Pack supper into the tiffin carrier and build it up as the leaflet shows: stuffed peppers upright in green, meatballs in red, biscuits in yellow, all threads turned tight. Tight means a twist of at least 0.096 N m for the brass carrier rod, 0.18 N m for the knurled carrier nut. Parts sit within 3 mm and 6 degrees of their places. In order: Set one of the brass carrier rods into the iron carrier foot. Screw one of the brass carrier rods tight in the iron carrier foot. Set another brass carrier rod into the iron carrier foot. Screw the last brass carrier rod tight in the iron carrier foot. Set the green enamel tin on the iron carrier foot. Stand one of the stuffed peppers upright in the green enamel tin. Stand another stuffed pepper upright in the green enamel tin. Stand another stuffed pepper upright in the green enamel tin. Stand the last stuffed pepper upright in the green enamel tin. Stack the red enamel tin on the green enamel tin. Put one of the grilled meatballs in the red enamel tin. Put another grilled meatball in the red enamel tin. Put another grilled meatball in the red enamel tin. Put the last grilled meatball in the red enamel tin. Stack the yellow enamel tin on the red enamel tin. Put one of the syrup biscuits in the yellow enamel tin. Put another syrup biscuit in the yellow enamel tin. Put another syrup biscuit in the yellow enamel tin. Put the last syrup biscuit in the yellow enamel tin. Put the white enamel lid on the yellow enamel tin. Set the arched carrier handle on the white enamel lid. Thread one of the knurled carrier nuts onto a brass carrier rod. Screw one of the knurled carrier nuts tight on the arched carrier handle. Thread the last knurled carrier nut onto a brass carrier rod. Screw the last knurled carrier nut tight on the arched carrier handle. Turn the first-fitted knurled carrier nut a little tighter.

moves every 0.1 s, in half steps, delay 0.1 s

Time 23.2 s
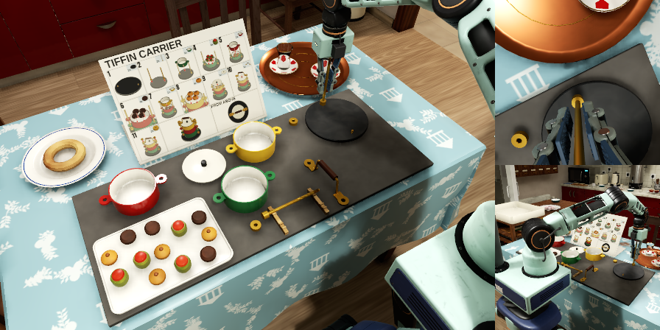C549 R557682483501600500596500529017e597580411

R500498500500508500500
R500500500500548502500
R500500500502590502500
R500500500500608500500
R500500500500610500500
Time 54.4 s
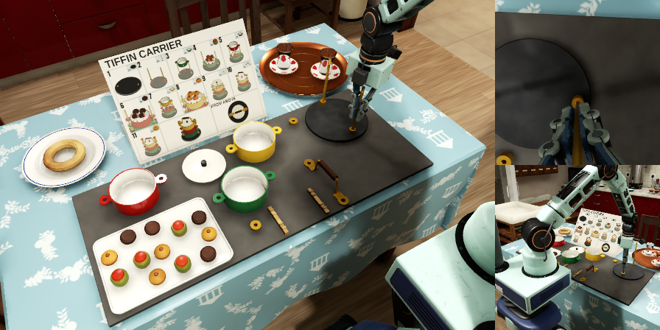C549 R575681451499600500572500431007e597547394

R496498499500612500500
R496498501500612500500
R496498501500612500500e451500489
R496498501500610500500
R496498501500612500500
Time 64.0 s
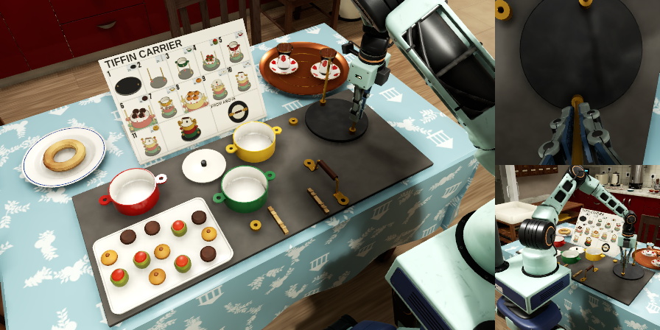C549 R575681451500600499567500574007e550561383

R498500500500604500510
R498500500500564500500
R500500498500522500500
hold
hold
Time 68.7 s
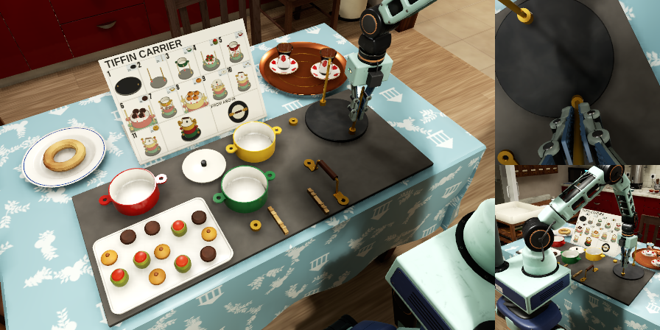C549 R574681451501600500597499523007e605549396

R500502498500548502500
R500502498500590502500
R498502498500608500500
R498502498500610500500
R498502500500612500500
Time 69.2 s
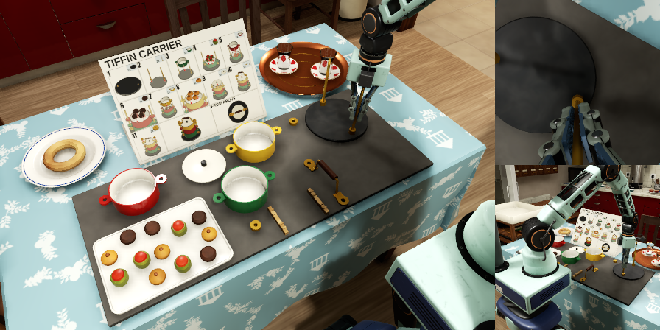C549 R574681451500600500590500457007e600547395

R498502500500610500500
R498502500500612500500
R498502500500612500500
R498502500500610500500e453500488
R498502500500610500500
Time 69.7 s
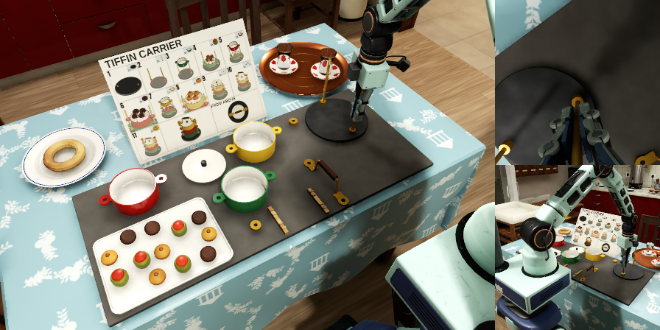C549 R575681451500600500507500400007e590546393

R498502500500612500500
R498502500500610500500
R498502500500612500500
R498502502500612500500
R498502502500610500500
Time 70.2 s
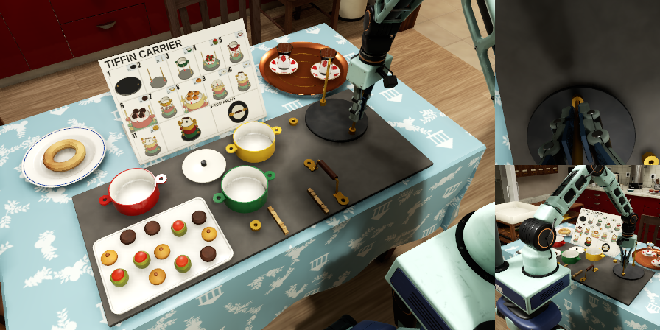C549 R575681451500600500415500447007e579547390

R498502502500608500500
R500502502500612500500e455514488
R500502502500614500500
R500502502500610500500
R500502500500610500500
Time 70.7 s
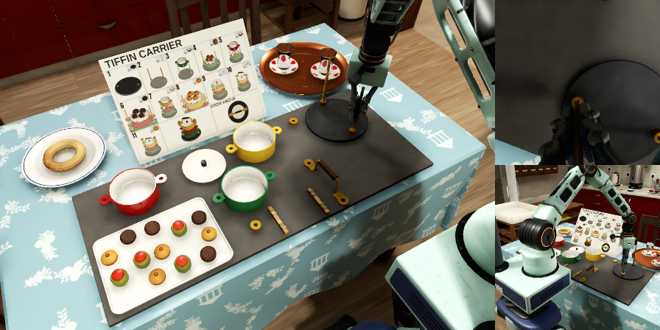C549 R574681451500600500412500548007e568550388

R500502500500610500500
R500502500500610500500
R500502500500612500500e457526489
R500502500500610500500
R500502500500612498500
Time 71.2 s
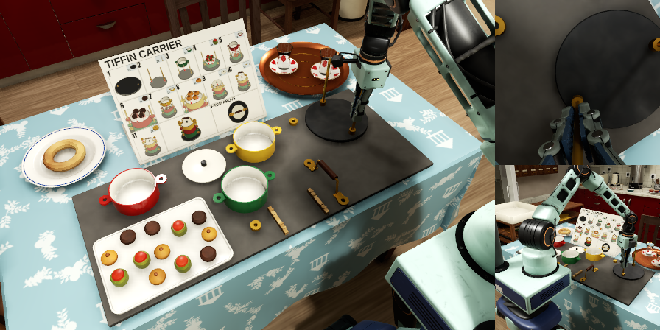C549 R574681451499600500488500599007e558555385

R500502500500610498500
R500502500500610500500
R500502500500612500500
R500502500500612500500e467532490
R500502500500604500510
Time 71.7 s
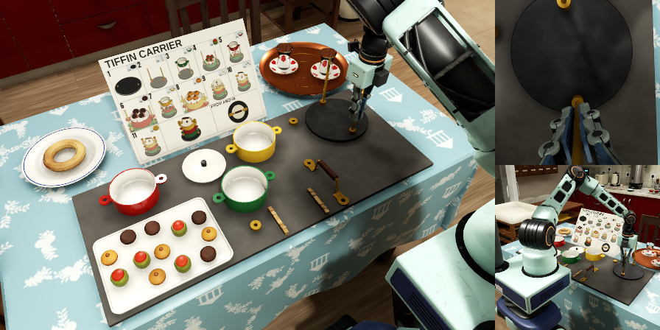C549 R575681451500600500587500550007e549562383

R500502500500564500500
hold
hold
R500500498498500500500
hold
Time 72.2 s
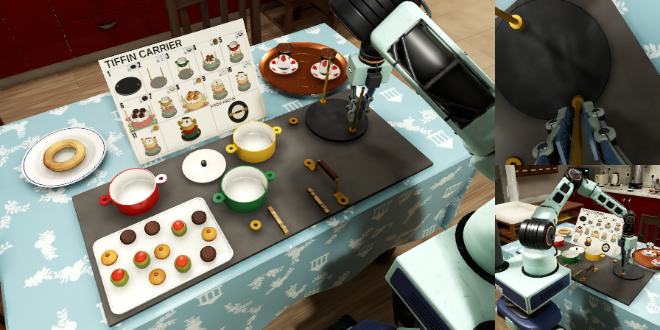C549 R575681451500600500599500513017e545565382

hold
R500502502502478498510
R500506502502452498500
R500508500500430500500
R502508500498414498500
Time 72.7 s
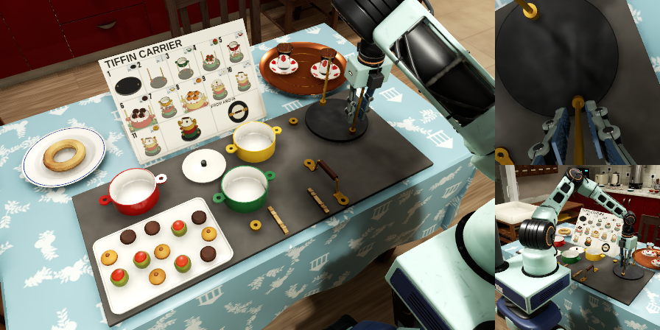C549 R574682451500600500593499536027e546565382

R500512502492408490500e502510511
R498518502485406481500e484534507
R496522501483404471500
R496522499486406463500
R494522497495408461500
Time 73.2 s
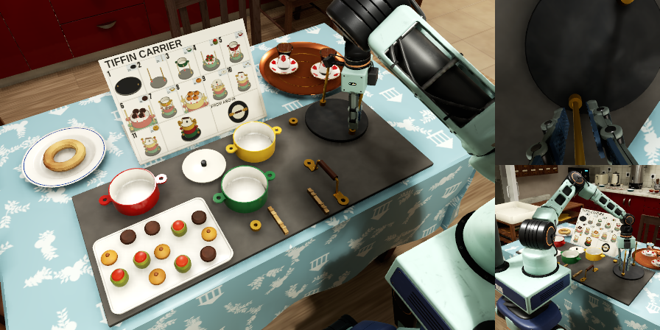C549 R574687451519598495530499595027e545569384

R496522497501410462500
R496520497504426464500
R496518497507444471500
R498510498507470483500
R502502498503490494500
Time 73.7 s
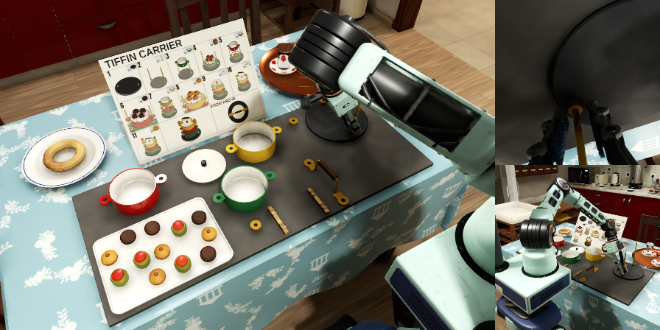C549 R573692450546587518463500593027e530577370

R502500500
hold
R498502500500502500497
R498506498
R498510498502500500475
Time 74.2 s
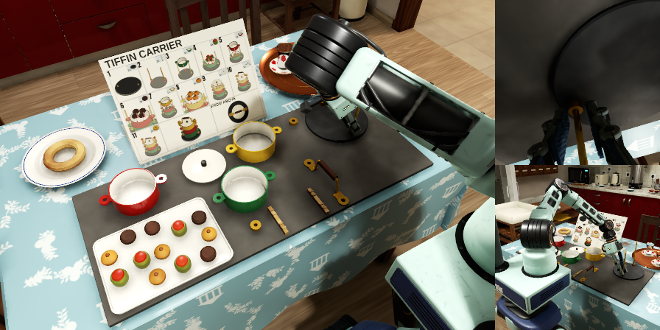C549 R573693450546586519461500592024e529578368

hold
hold
hold
R500502500500504502500
R500502502500518502500
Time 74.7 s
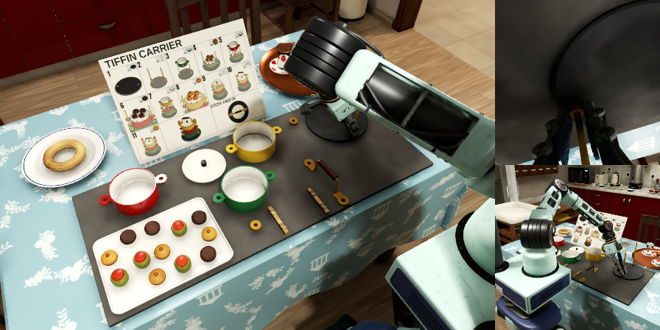C549 R573693450546586520461499592018e528579368

R500502502500534500500
R500502502500544500500
R500502502500548500500
R500502502502546502500
R500502502502540500500
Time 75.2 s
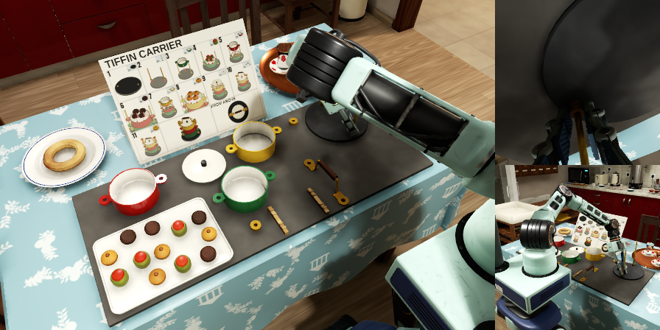C549 R573693451550586502495501600018e530586374

R500502500502526500500
hold
hold
R500502500500510500500
R502502500500518500500
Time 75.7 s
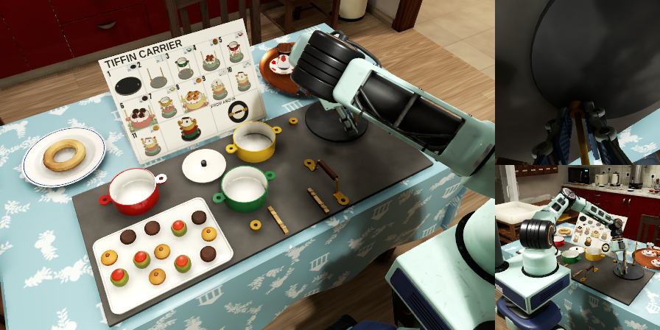C549 R573693451550587495510500599018e532590378

R502502500500520500500
R502502500500518500510
R502502500502512500508
hold
hold
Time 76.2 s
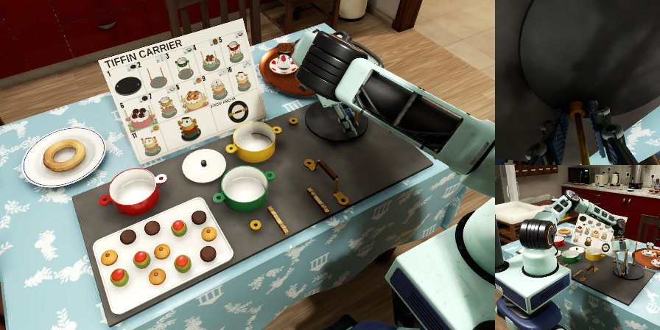C549 R573694451549586488525499597027e535592382

R498496500
R494480501
R486460502500498502540
R471448503498488502540e491472480
R457446501495474503540
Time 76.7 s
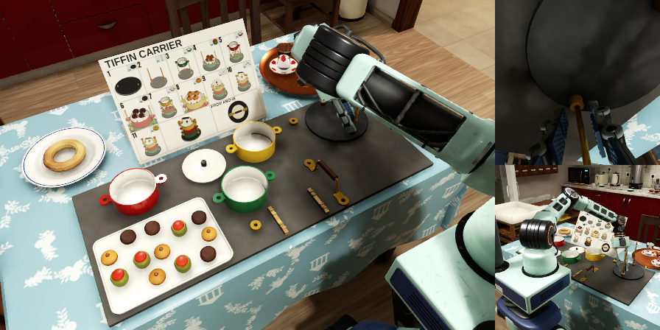C549 R571688451548587489523500597033e534589381

R438458495495452505540
R426470493494436509540
R417474490492424509540
R415474487490420508540
R418476482490420508540
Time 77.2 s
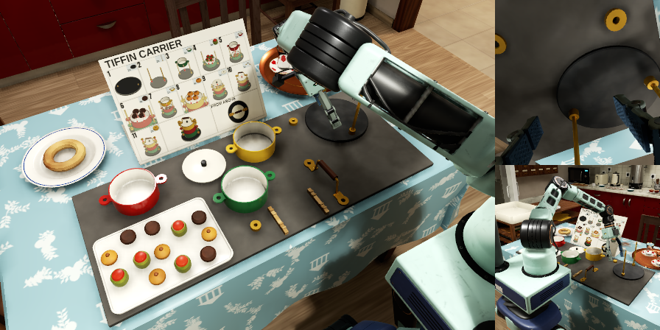C549 R554678451543590507475504597094e530575368

R419478478488418508530
R422478472488418508500
R426480469489418506500
R429482463487420504500
R434484458485420504500
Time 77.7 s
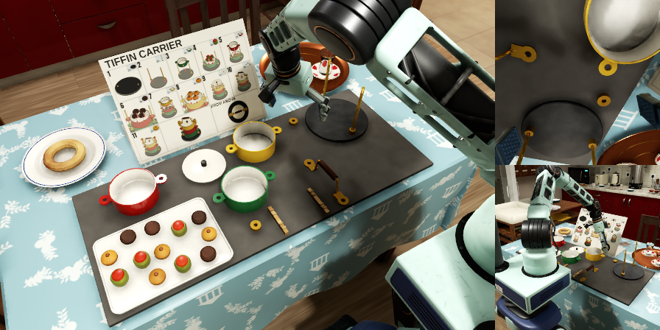C549 R530672443521595525410508542138e534556357

R439486453486420502500e539450499
R440486449486418502500e538458501
R443490443486420500500e539464507
R448490440486420498500
R452492435487420496500
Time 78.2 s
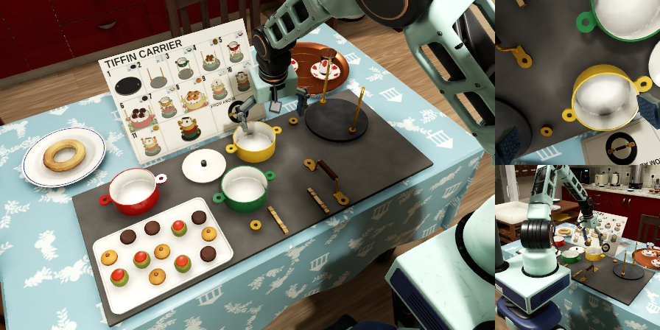C549 R513668429501598520407509466138e544543356

R455494429487420494500
R458496426487420494500
R463498420487420492500
R469502422487424492500
R471510424489430492500
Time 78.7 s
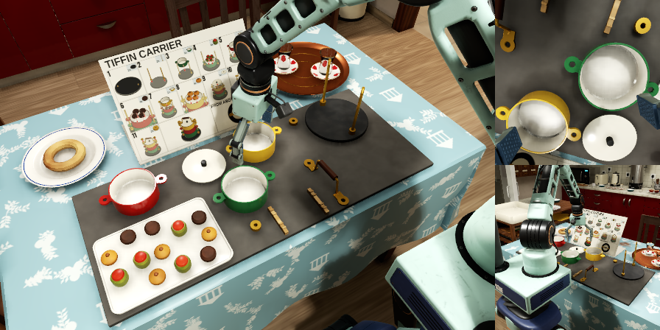C549 R501667409497600507459505409138e551539358

R478530441491444492500
R483548458493460495500
R491554480496480497500
R497548493498494500500
R501528496
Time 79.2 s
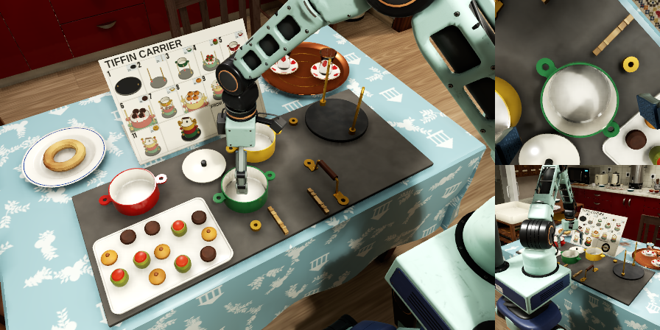C549 R496677397501600501497501400138e547543361

R500508500
hold
hold
R500516500
R502534500
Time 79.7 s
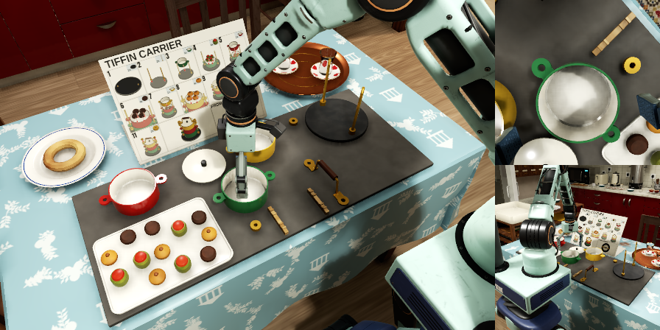C549 R496680397500600500497500400138e546545362

R502550500
R500554500
R500548500
R500538502
R500520500
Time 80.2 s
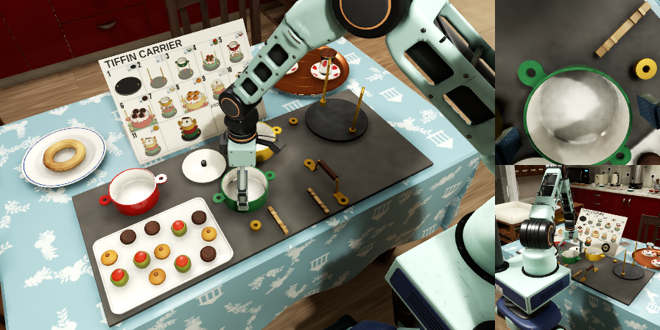C549 R496692397500600500497500400138e541553365

hold
hold
R500500500
R500500500500500500469
R500500500
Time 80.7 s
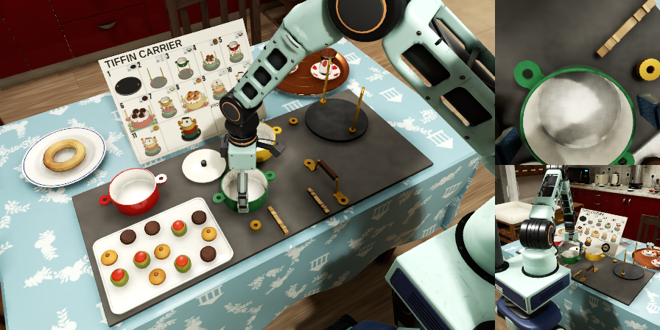C549 R496694397500600500497500400138e540554366

hold
hold
hold
hold
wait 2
R500480500
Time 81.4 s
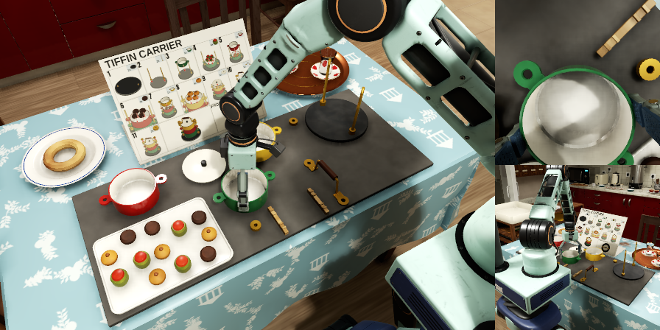C549 R496694397500600500497500400119e541554366

R502456502500502500500
R505428507500506500500e524456480
R513410517500512500500e535446476
R525406531500524500500
R538414547500536500500
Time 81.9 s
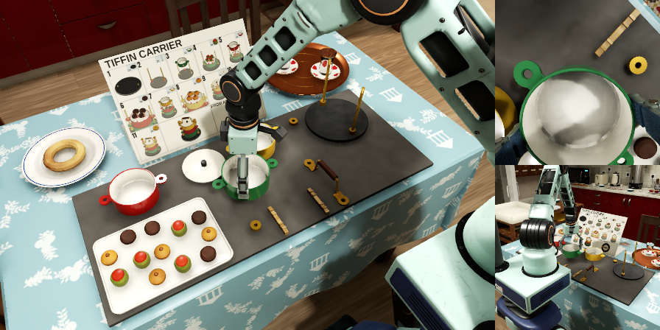C549 R497683398500600500494500400119e546545362

R553428568500550500500
R563444580498560500500
R568454587498564500500
R572456590500568500500
R572460588500568500500
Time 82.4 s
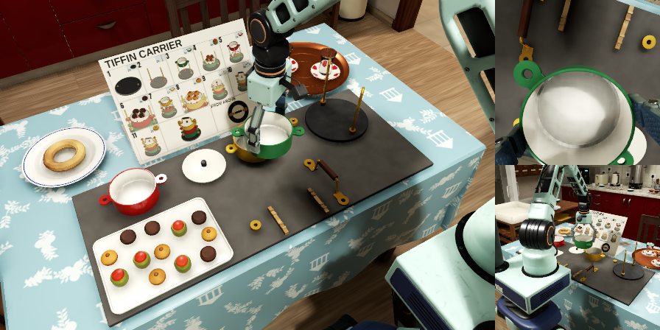C549 R513661417500600500446500416119e557537363

R571458592500568500500
R571460592500568500500
R570462589500566500500
R565466582502562498500
R560472575502556498500
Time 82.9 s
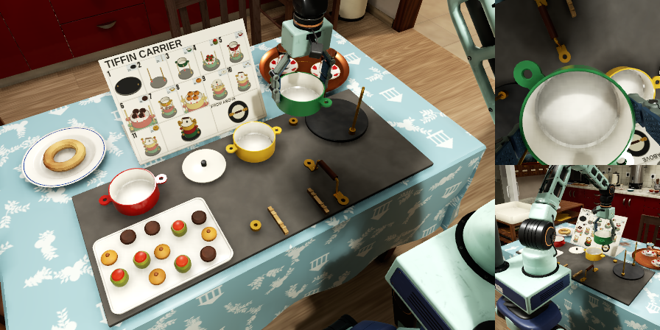C549 R533650442499600499406499467119e563538370

R547496557500544500500
R532520540500530500500
R517536521502516500500
R507540509
R502526500
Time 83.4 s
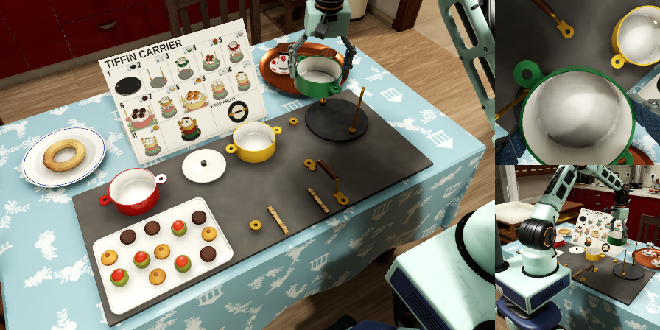C549 R545651455500600500400500503119e564543378

R500508500500500500500
hold
R500498500
R502498502
R517500509e499504504
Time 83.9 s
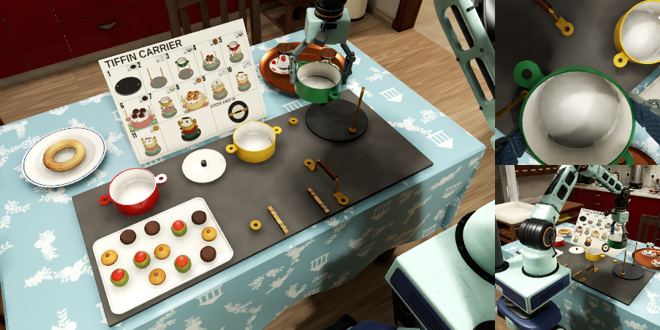C549 R545655456500600500400500504119e563544379

R533500518
R546500526
R553500532
R555500532500498500500
R554500530
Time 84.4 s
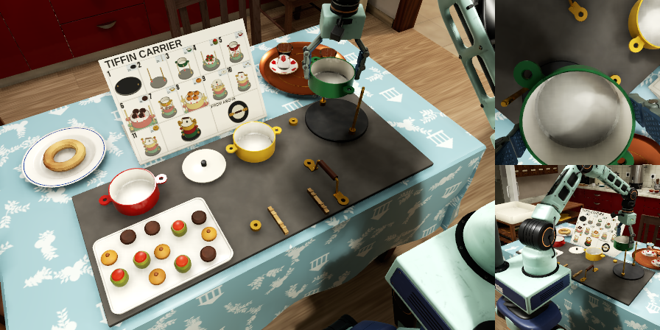C549 R556655462499600500400499503119e566546383

R546500526
R535502518502500498500
R520504512
R507508505
R502510502
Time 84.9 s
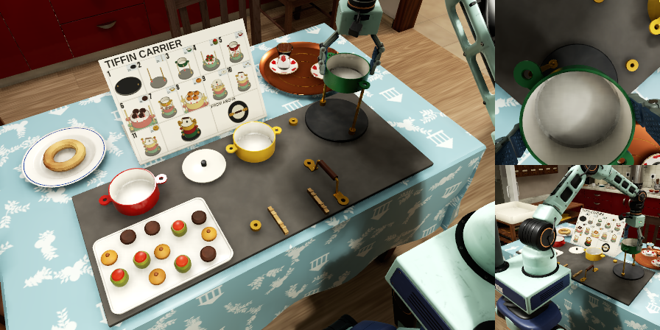C549 R566656467500600501400500503119e571547387

R500510500
R500510498
R500512500
R500508500
hold
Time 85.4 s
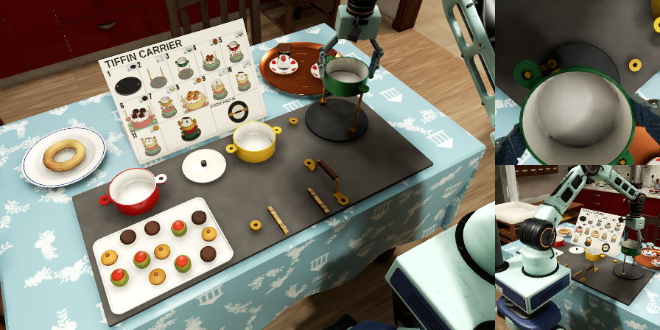C549 R566660467500600501400500503119e571549388

hold
R500520500
R500544500
R500564500
R500576500
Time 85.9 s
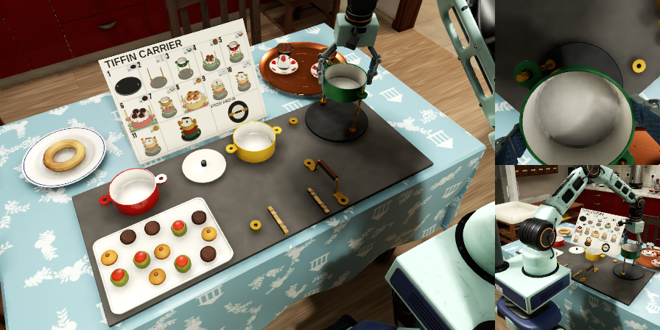C549 R566666467500600500400500503119e570551390

R500582500
R498578500
R498566500
R500550500
R502536500
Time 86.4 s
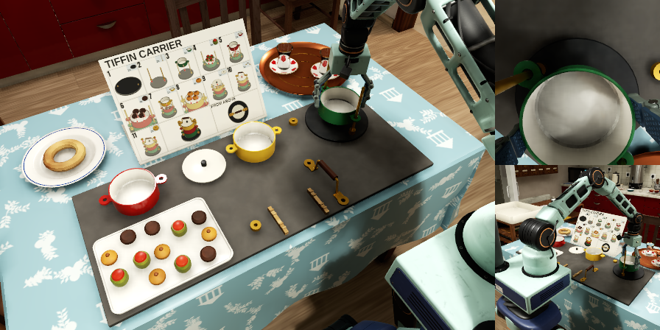C549 R566687467500600500400500503119e569562397

R500528500
R500514500
R500504500500500500519
hold
hold
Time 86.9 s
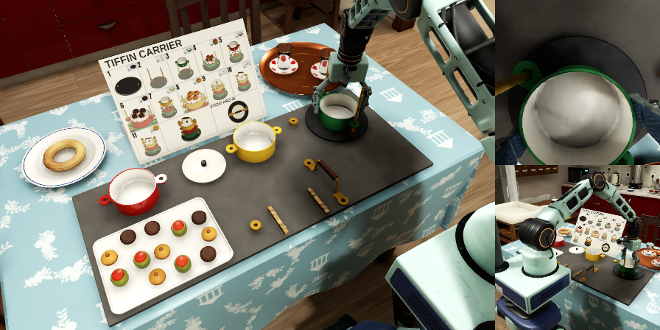C549 R566692467500600500400500503124e569566399

hold
hold
hold
R500478500
R498452498500498500500
R492430490500496500500e495458473
